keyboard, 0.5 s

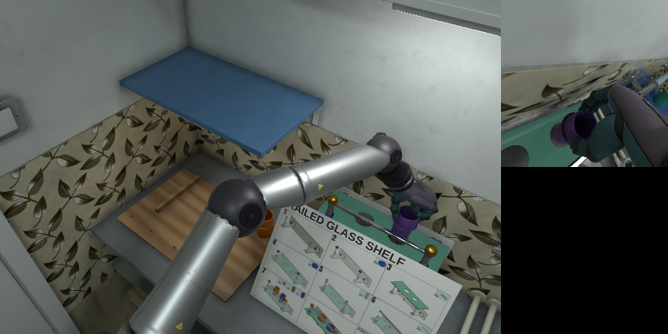R 392 737 630, 0 100 0, 100 0 -2, 41, tips 15 18 124, 23 74 126, 6 75 126, -10 43 56, -22 41 51. Base. Camera 1834, 0 68 74, 100 0 0

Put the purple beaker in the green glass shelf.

> d1 f38 x15
